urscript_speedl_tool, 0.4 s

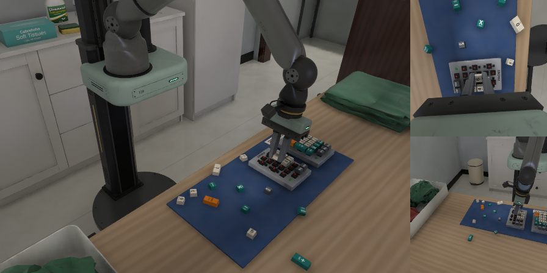R 203 534 690, -10 99 -10, -70 -1 71, 16. Base. Camera 596, 1 57 82, 100 -2 0

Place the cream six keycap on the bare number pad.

speedl(in_tool([-0.003, 0.002, 0.018, 0.00, 0.00, 0.00]), a=5)
rq_move(238)
set_base([0.000, 0.000, 0.000])
